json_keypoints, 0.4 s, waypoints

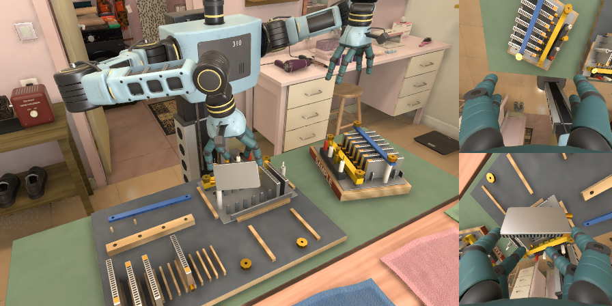R 461 -191 192, 2 21 -98, -63 -75 -18, 101, tips 18 -57 131, 19 60 131, -19 24 133, -19 -24 133. L 407 246 292, 0 0 -100, 0 -100 0, 112, tips 19 66 131, 19 -66 131, -19 -66 131, -19 66 131. Base. Camera 964 -510 607, -71 43 -56, 53 85 -3
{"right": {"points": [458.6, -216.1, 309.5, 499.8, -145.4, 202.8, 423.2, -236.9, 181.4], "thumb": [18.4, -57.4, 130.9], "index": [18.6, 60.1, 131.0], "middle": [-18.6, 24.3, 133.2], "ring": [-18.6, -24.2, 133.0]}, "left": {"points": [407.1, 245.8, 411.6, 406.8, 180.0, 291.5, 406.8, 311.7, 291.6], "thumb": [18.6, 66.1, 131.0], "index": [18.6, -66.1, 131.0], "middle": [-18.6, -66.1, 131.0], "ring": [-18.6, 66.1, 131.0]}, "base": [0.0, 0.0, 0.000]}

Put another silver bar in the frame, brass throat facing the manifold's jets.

{"right": {"points": [440.4, -163.3, 288.2, 500.6, -99.8, 189.9, 392.8, -102.8, 181.5], "thumb": [18.4, -52.6, 132.3], "index": [18.6, 50.3, 132.9], "middle": [-18.6, 49.9, 133.2], "ring": [-18.6, -49.7, 133.0]}, "left": {"points": [406.8, 245.9, 411.6, 406.7, 180.1, 291.6, 406.6, 311.8, 291.6]}}
